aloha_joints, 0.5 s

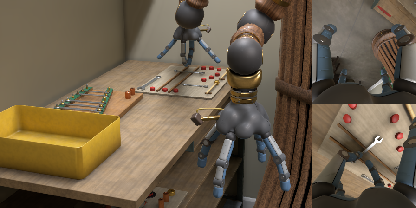R joints 60 26 62 83 -23 -96 -162, -44 -808 69, 1 1 -100, 77 64 1, 20, tips 0 -20 179, 146 0 158, 0 20 179, -143 0 160. L joints -69 36 113 113 -33 -96 64, 476 328 105, 0 0 -100, 44 -90 0, 195, tips 0 110 179, 110 0 179, 0 -110 179, -110 0 179. Torso joints 590. Base. Camera 1157 1236 653, -43 -85 -32, -89 46 -2
[-1.210, 0.637, 1.970, 1.977, -0.583, -1.682, 1.114, 1.00, 0.000, 0.110, 0.179, 0.110, 0.000, 0.179, 0.000, -0.110, 0.179, -0.110, 0.000, 0.179, 1.049, 0.459, 1.084, 1.440, -0.399, -1.669, -2.820, 0.10, 0.000, -0.020, 0.179, 0.146, 0.000, 0.158, 0.000, 0.020, 0.179, -0.143, 0.000, 0.160, 0.590, 0.000, 0.000, 0.000]

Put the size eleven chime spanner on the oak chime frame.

[-1.210, 0.637, 1.971, 1.977, -0.583, -1.682, 1.114, 1.00, 0.000, 0.110, 0.179, 0.110, 0.000, 0.179, 0.000, -0.110, 0.179, -0.110, 0.000, 0.179, 1.047, 0.455, 1.084, 1.435, -0.397, -1.655, -2.816, 0.10, 0.000, -0.020, 0.178, 0.146, 0.000, 0.158, 0.000, 0.020, 0.179, -0.147, 0.000, 0.156, 0.590, 0.000, 0.000, 0.000]
